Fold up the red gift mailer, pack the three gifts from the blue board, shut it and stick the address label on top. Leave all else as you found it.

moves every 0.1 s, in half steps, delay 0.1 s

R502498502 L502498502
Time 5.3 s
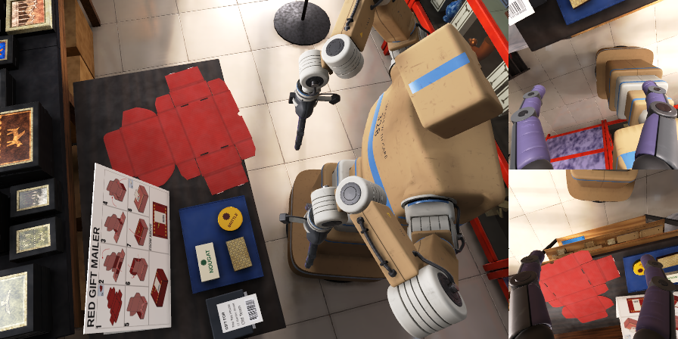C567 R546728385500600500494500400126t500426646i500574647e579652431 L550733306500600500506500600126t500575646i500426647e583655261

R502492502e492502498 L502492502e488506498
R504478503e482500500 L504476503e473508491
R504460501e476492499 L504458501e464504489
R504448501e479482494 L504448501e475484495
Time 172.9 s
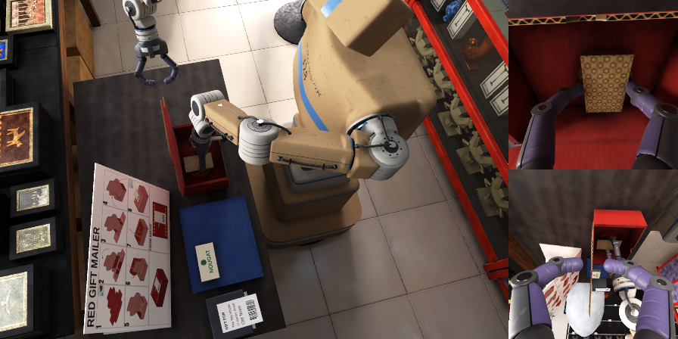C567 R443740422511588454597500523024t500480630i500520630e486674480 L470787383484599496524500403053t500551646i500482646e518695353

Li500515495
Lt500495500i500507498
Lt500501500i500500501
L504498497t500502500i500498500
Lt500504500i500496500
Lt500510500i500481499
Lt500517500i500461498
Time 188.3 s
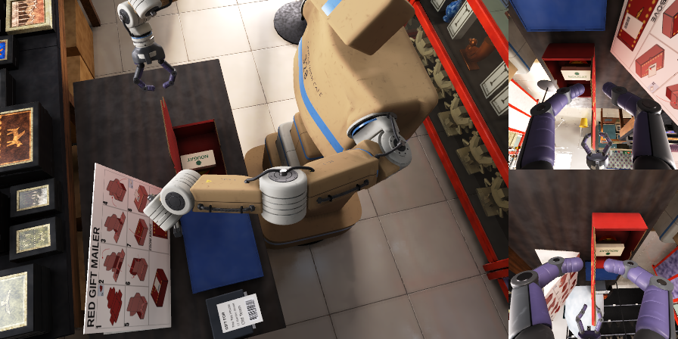C567 R442745421516588456597494524024t500480630i500520630e486676471 L463741335494588547403506476023t500521646i500481646e528669310

R517548466t500504500i500496500 L498548538t500495500i500505500
R516542467t500503500i500496500 L497542535500498500500t500495500i500505500
R513526480i500496500 L501526523t500495500i500505500
R508508493t500503500i500496500 Lt500495500i500505500
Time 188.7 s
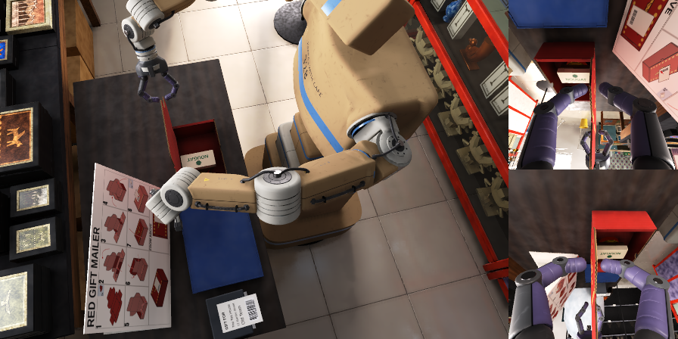C567 R444754415517588456597493524015t500484630i500516630e485682468 L462750341494588547403506476013t500515646i500485646e526674312

Rt500503500i500496500 L504498502t500495500i500505500
Rt500503500i500496500 Lt500495500i500505500
Rt500503500i500496500 Lt500495500i500502500
Rt500503500i500495500 Lt500498499i500505498
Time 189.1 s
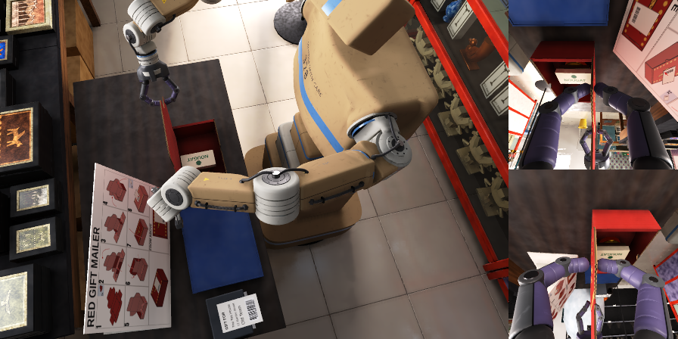C567 R444755414517588455597494524007t500487630i500512630e485682467 L462751343494588547403506475002t500508646i500490647e526675312

Rt500504500i500501500 Lt500489494i500518491
Rt500504500i500501500 Lt500480488i500531481
Rt500504500i500502500 Lt500476485i500535476
Rt500504500
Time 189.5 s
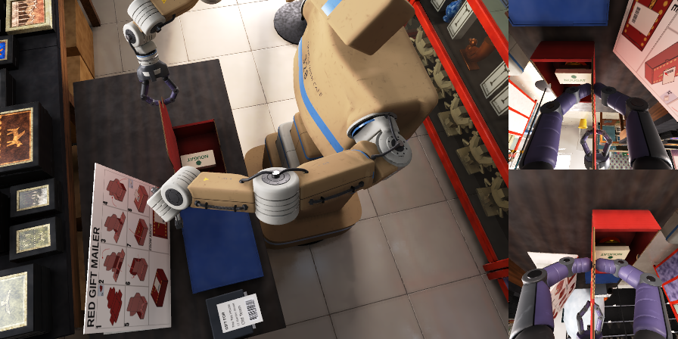C567 R444755414517588455597494524002t500492630i500510630e485682467 L462751343494588547403506475000t500506645i500493646e526675312

R510500503500502500500t500502498i500493497 L506496501500498500500t500476485
R519502503503520499500t500507494i500484490e495504547 L515496506498480499500
R528500504504542502500t500511490i500477483e491512595 L525496509496458500500t500477486
R532496504503556504500t500512491i500479485 L532496513495444502500
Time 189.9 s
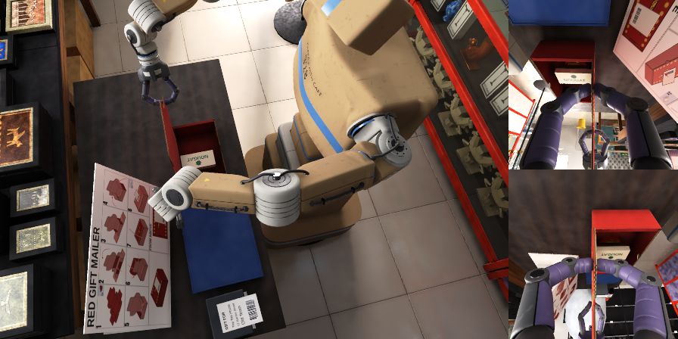C567 R445755414515588455598493519000t500494629i500509629e485682472 L462752343492588546405506471000t500506645i500493646e527674310

R529494502500558504500i500479486 L531494515497442505500
R529494498500560504500 L529496518498440504500
R529494493501560503500t500513491 L524494522498440504500
R528496490501558503500i500479485 L522496526498442504500e504496497
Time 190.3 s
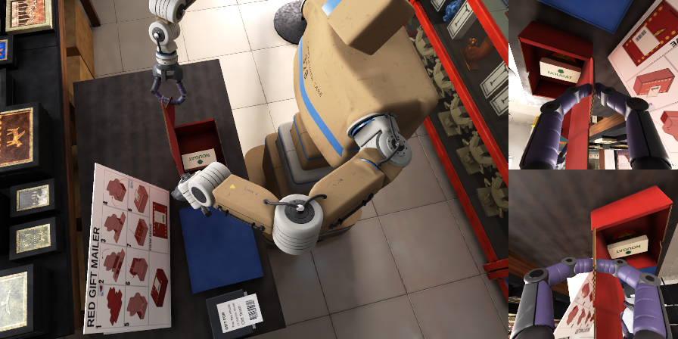C567 R450755414493589455598497478000t500494629i500508629e485687491 L468751345473589536424503435000t500506645i500493645e536675296

R527498488498558504500 L522498526498442504500
R527498485500558504500 L519498528498442504500
R526498482501560503500e493486455 L515498531499442502500
R525498479499558502500e493462437 L510498531499442502500
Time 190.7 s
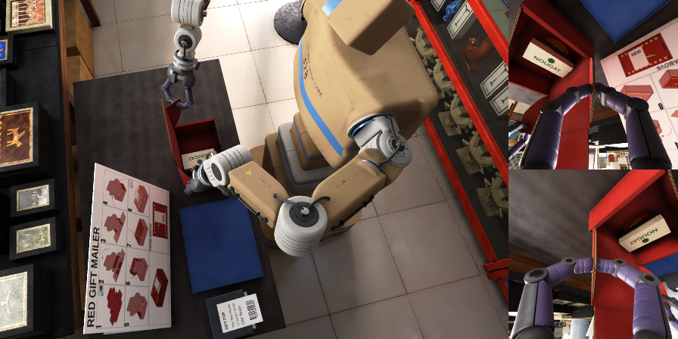C567 R454755413473589462580499440000t500494629i500508630e485689491 L471751349459589520458500409000t500506645i500493645e536674297

R523498479498558504500e498448424 L510498531500442504500
R520498479501556503500e506440410 L508498532500442504500
R518500480502558501500e515440399 L505500532499442502500e458480593
R514500478501560503500e523446392 L502500533499440502500e465468609
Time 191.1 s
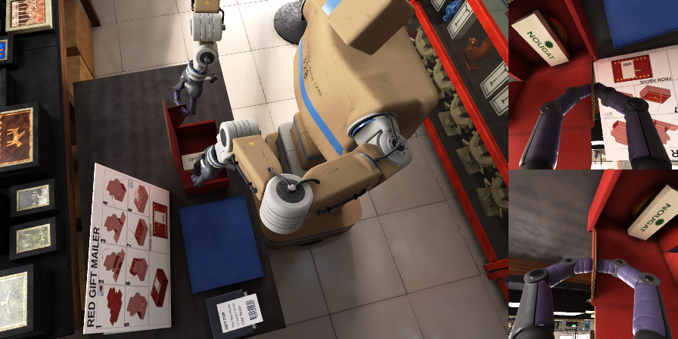C567 R458755409459588475550499413000t500493629i500508630e485680477 L473751354452588502497500400000t500506645i500493645e528671309

R515500481499554506500e527470401 L502500529500444504500e474466609
R529514493494528511500e514496446 L513506523500466509500e485484569
R546530507490494515500 L526514512500496509500e495500518
R556548515480480516500 L532518508501512510500
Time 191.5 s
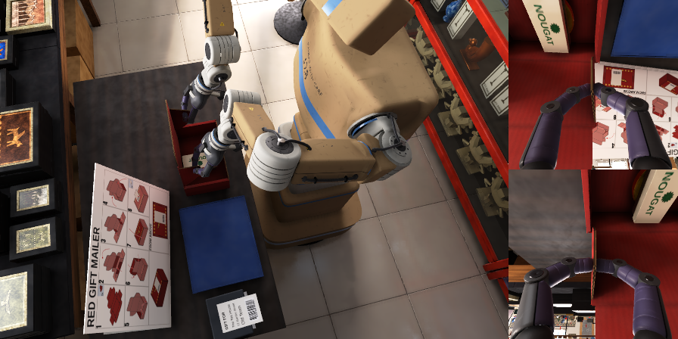C567 R461756406449586489518498402000t500494629i500508630e488673460 L474752359452586485532501405000t500506645i500493645e523666327

R552558513471482516500 L533518507501516510500
R538552510474490511500 L529522505504512514500
R520536504483494506500 L528524504510508515500
R512526502489496503500 L528526504515506515500
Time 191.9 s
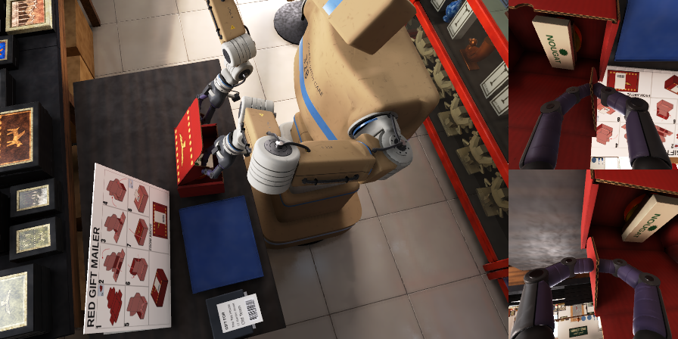C567 R470764408442576469529483406000t500494629i500508629e485681467 L480757360443582490524505403000t500506645i500493645e523668325

R510522503491496504500 L528528504515506515500
R508524502491496504500 L525532505514506517500
R509524505491496504500 L522534505515506518500e501564462
R509522505491496504500 L519534506515506518500
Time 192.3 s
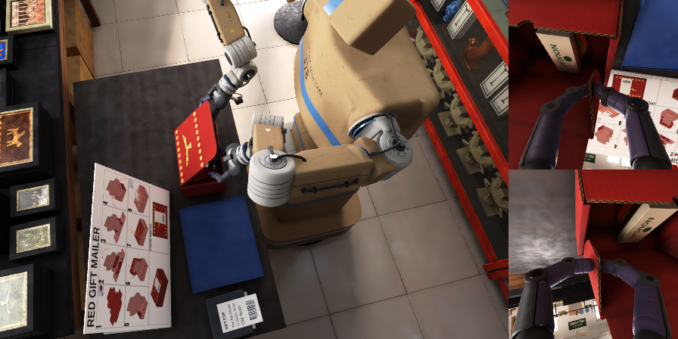C567 R472768408441571461532476408000t500494629i500509630e484688471 L484763361434575501518517403000t500506645i500493645e522676321

R510518503491496504500 L519530503514506517500
R509512505494498503500 L515520501509504512500
hold
hold
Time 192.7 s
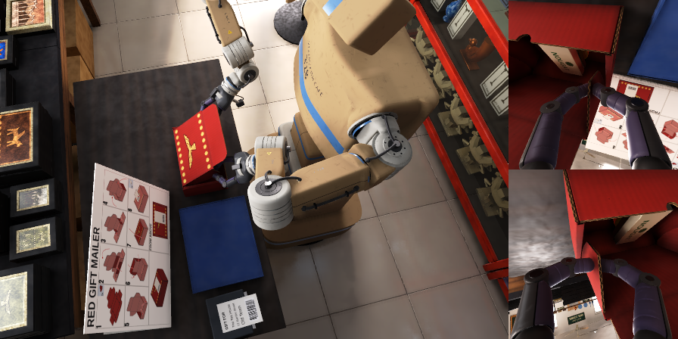C567 R473772408439566456534472410000t500493629i500509630e484693476 L487769362426566509513528405000t500505644i500492646e524688312

hold
Lt500482490i500529483
Lt500493497i500512495
R504498500 Lt500501500i500499500
Lt500503500i500497500
Lt500505500i500496500
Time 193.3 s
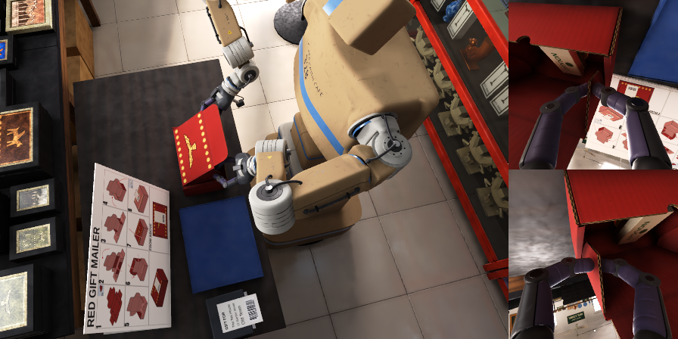C567 R473772409439566456534472410000t500493629i500509630e484694477 L487769362426566510512528405000t500506645i500491647e524689311

Lt500512500i500490499
Lt500513501i500491500
Lt500512501i500494500
Lt500505501
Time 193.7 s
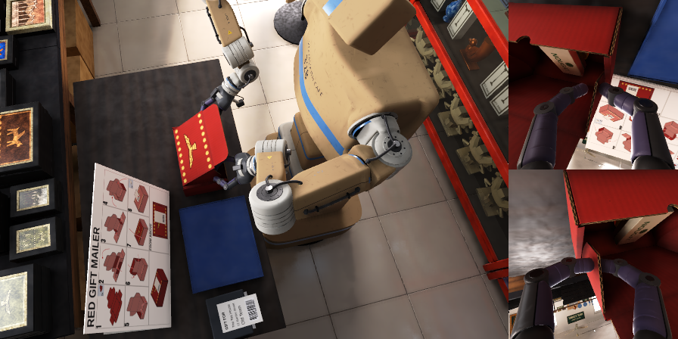C567 R473772409439566456534472410000t500493629i500509630e484694477 L487769362426566510512528405017t500517645i500484646e525689310

Lt500500501
L505494503t500497500
L526486507510506499500
L546476507523510496500
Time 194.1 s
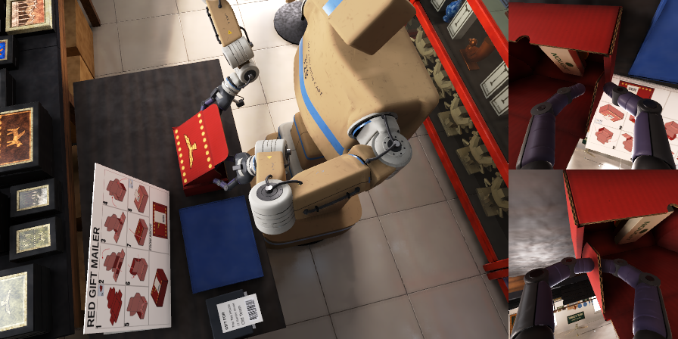C567 R473772409439566456534472410000t500493629i500509630e484694477 L487769362426566510512528405023t500521646i500482646e524689311

L546474491529512489500
L528476474528514483500
L515482465525518479500
L510486460523522479500
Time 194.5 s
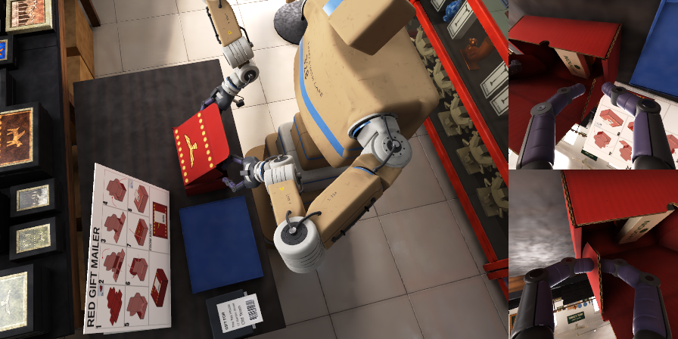C567 R473772409439566456534472410000t500493629i500509630e484694477 L495766360432569526509543410022t500520646i500482646e541691288

L513484464509536496500
L515480472495554518500
L517476482482564538500
L516476493474564552500
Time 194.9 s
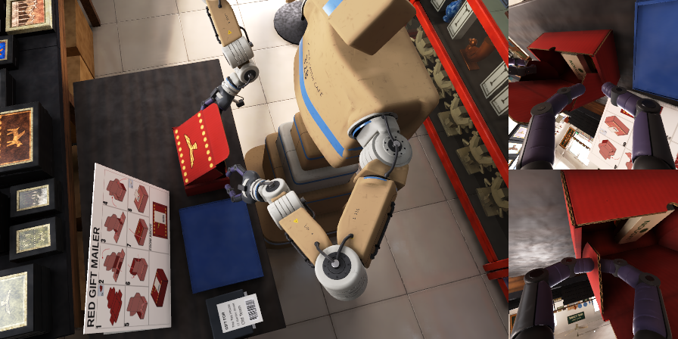C567 R473772409439566456534472410000t500493629i500509630e484694477 L498763353444569546488548413022t500520646i500482646e561691276

L514478499472560560500
L513478501470558563500
L513476501468556567500
L515476501466552570500
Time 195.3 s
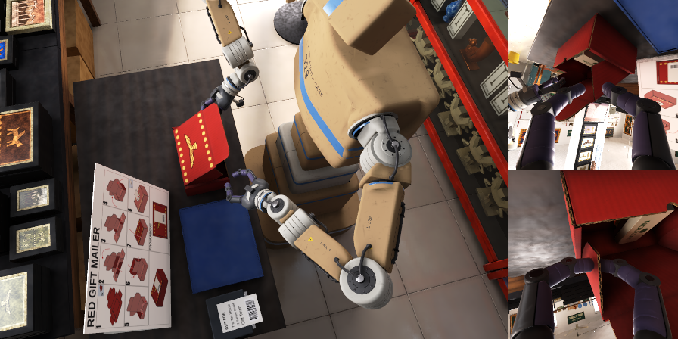C567 R473772409439566456534472410000t500493629i500509630e484694477 L500758352442556559438516423022t500520646i500482646e573694272

L515476501467548573500
L514476503466546575500
L513476505466542575500
L511474508468538576500
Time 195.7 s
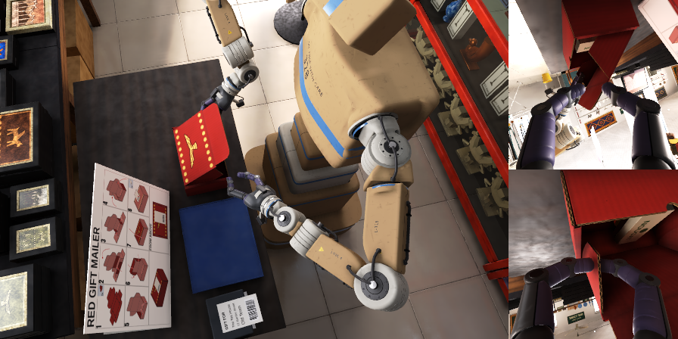C567 R473772409439566456534472410000t500493629i500509630e484694477 L503754352440541568421463452022t500520646i500482646e581697270

L508470518472536571500
L502466530478536565500
L490464556495530534500
L479466580510524503500
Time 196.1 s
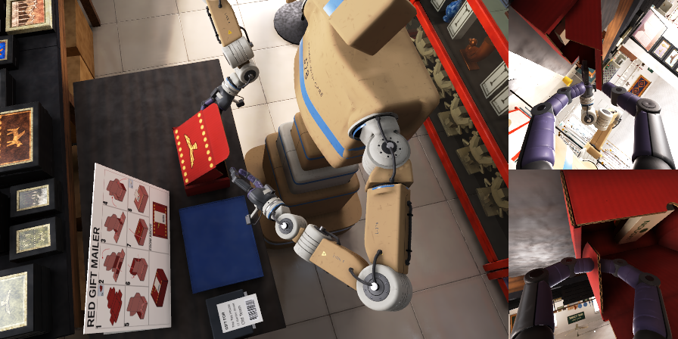C567 R473772409439566456534472410000t500493629i500509630e484694477 L504748356442526577441421482022t500520646i500482646e582699271

L471476598513514489500
L473488599
L484494571
L496496532500500500500
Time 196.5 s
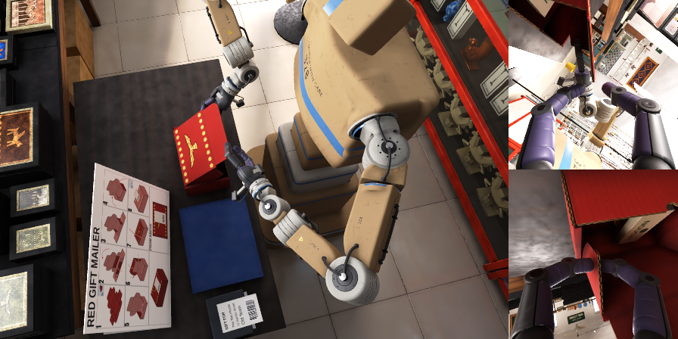C567 R473772409439566456534472410000t500493629i500509630e484694477 L499743374451521585439422484022t500520646i500482646e565702275

hold
hold
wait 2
L499500502
hold
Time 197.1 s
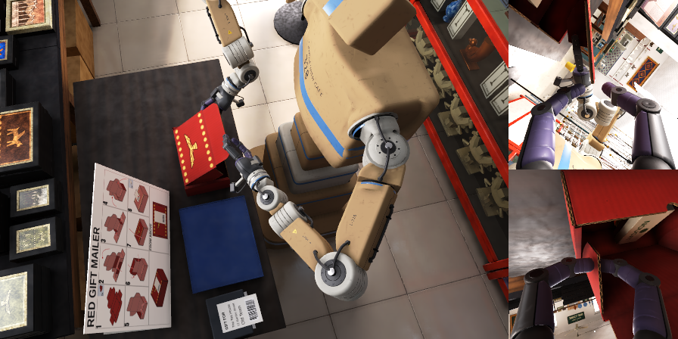C567 R473772409439566456534472410000t500493629i500509630e484694477 L498743377451521585439422484022t500520646i500482646e562704276

L499498502
hold
hold
hold
L492504511499498497500t500496500i500504500
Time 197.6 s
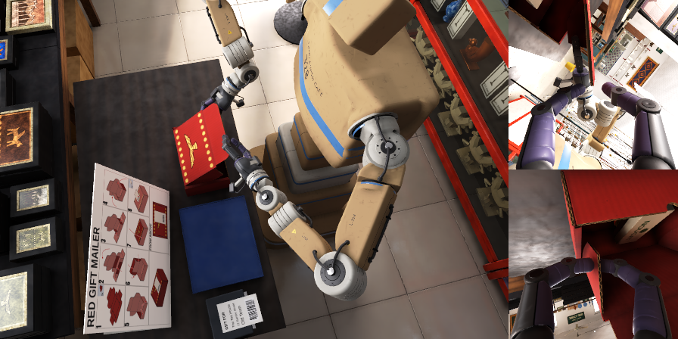C567 R473772409439566456534472410000t500493629i500509630e484694477 L498743377451521585439422484022t500520646i500482646e562704277

L481510522500498496500
L476512528500498496500t500496500i500504500
L477510526500498496500t500496500i500504500
L486504517t500496500i500504500
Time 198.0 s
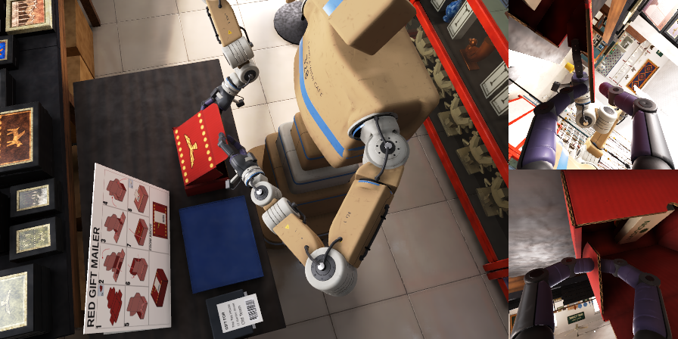C567 R473772409439566456534472410000t500493629i500509630e484694477 L494745381451522584437424483014t500516646i500485646e557705279

L496500507t500496500i500504500e487498507
Lt500496500i500504500e492494502
Lt500496500i500504500
Lt500496500i500504500
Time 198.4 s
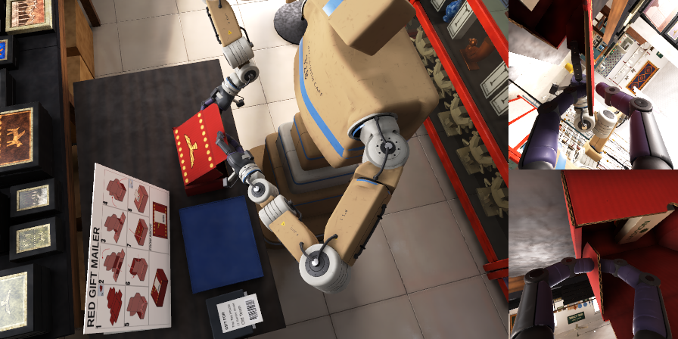C567 R473772409439566456534472410000t500493629i500509630e484694477 L493746383451523584437424483004t500511646i500490646e554705281

Lt500496500i500505500
Lt500499500i500501500
Lt500491496i500514493
L501498503t500482489i500527483
Lt500475484i500536475
Rt500510493i500482489 Lt500477485i500534476
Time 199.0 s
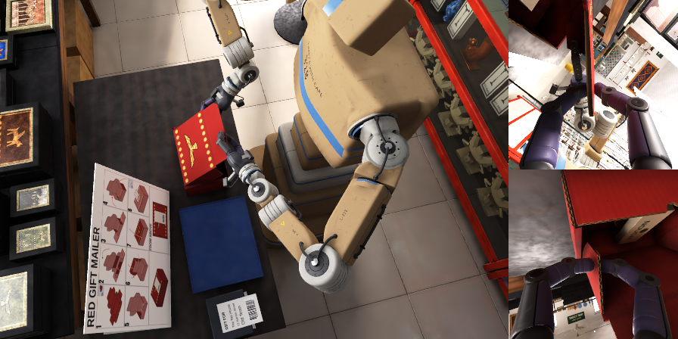C567 R473772409439566456534472410000t500493629i500509630e484694477 L492746383451523584437424483000t500507645i500493646e554705281

Rt500504498i500493497 Lt500477486i500534477
Rt500499500i500501500
Rt500497500i500503500
Rt500495500i500505500
Rt500482501i500517499
Rt500470502i500526507
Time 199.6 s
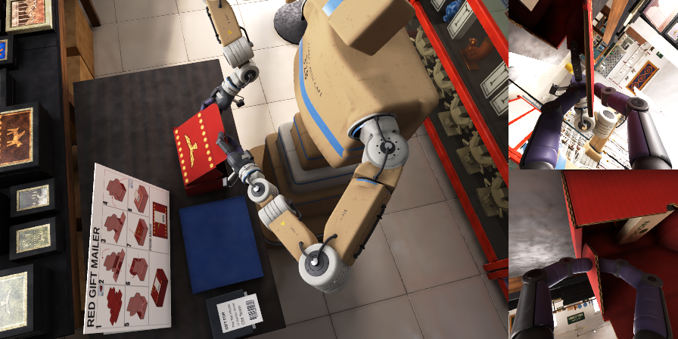C567 R473772409439566456534472410005t500490630i500511630e484694477 L492746383451523584437424483000t500506645i500493646e554705281

Rt500463511i500531516
Rt500474514
Rt500490512i500513509
hold
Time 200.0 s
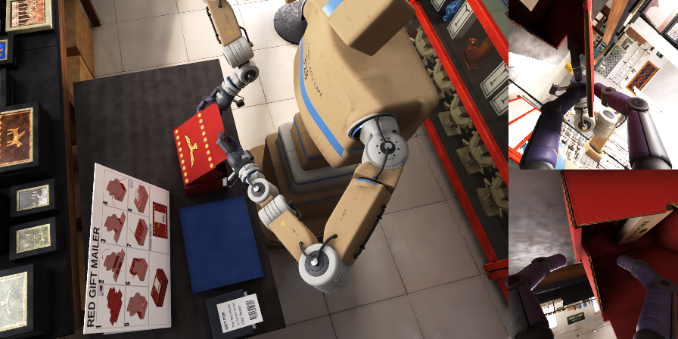C567 R473772409439566456534472410073t500453640i500543644e484694477 L492746383451523584437424483000t500506645i500493646e554705281

Rt500503502
Rt500502500
Rt500499500
Rt500499500
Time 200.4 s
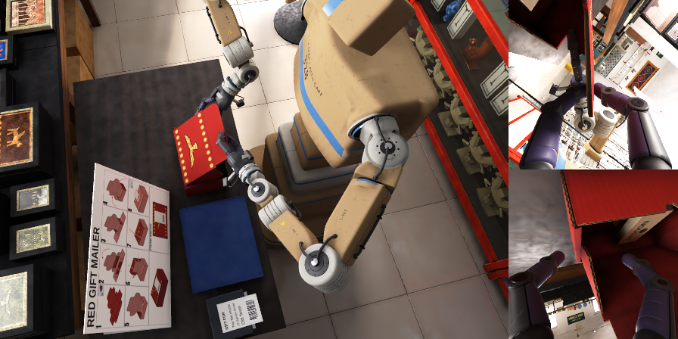C567 R473772409439566456534472410076t500454646i500547647e484694477 L492746383451523584437424483000t500506645i500493646e554705281

hold
R508494502498498499500
R528486506490492492500
R545476513483486486500
R537476525483484477500
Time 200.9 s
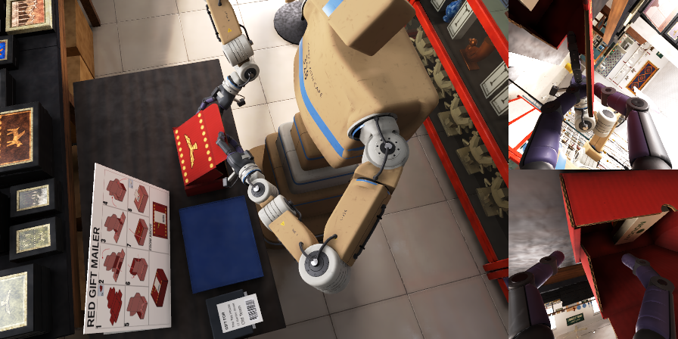C567 R475771409442566453535469412077t500453646i500547647e484693481 L492746383451523584437424483000t500506645i500493646e554705281

R516478534484484471500e530496633
R499484538488484468500e536492622
R490488543491480470500
R480488541499466481500
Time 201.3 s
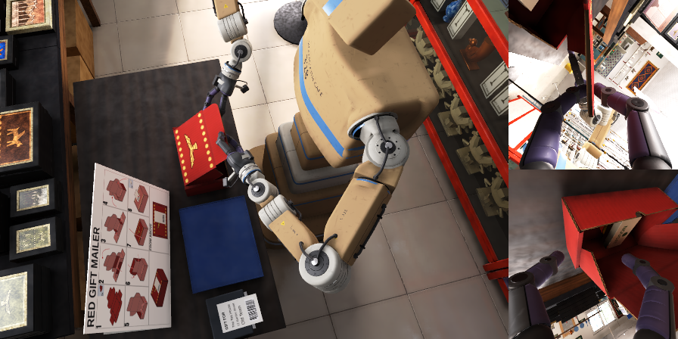C567 R480768415460570441537453419077t500453646i500547647e488692505 L492746383451523584437424483000t500506645i500493646e554705281

R469482535507450499500
R460480526512436520500
R457476515513428535500
R456476510511424542500
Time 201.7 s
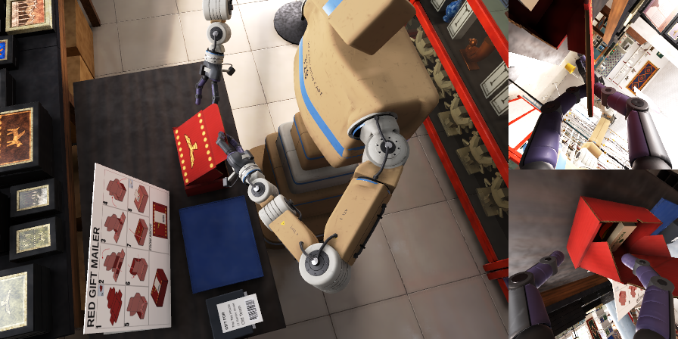C567 R474765422481573435559455433077t500453646i500547647e494687516 L493746383451523584437424483000t500506645i500493646e554705281

R458476506509424546500
R461480501505424549500
R463482496505424549500
R468484487504426550500
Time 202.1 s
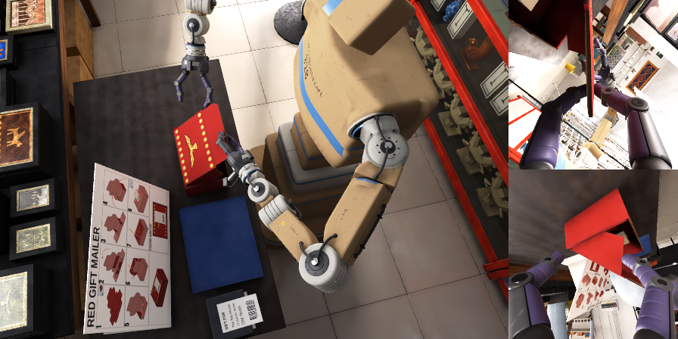C567 R465761423494574432595484474077t500453646i500547647e494683515 L492746383451523584437424483000t500506645i500493646e554705281

R473488478503428552500e480498457
R477490467502428554500
R482494458502428554500
R486498447502428554500
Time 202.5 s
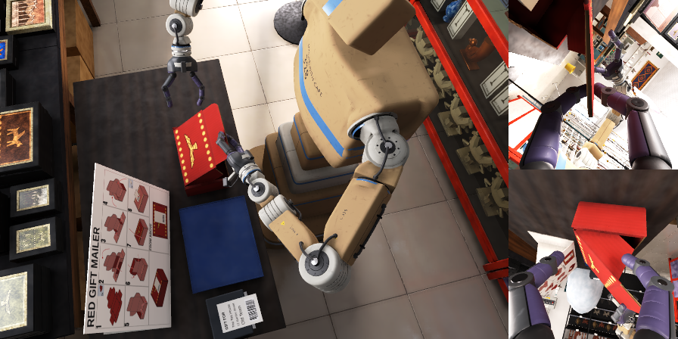C567 R459759419503575433595519525077t500453646i500547647e490681506 L492746383451523584437424483000t500506645i500493646e554705281

R490502440504428555500e479496422
R492500436501426556500
R493500437501426553500e487502420
R493500437500424555500e493500414
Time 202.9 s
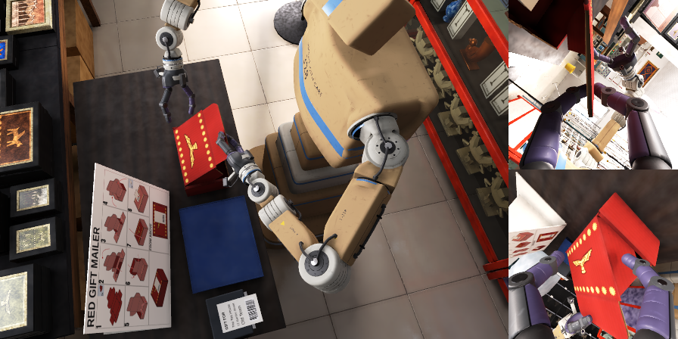C567 R456760407507578438556548567077t500453646i500547647e486679491 L492746383451523584437424483000t500506645i500493646e554705281

R493502437501426553500e495504417
R491502438499426552500e501508416
R492502436496424548500e503516412
R493502434496422548500i500497500e511522406
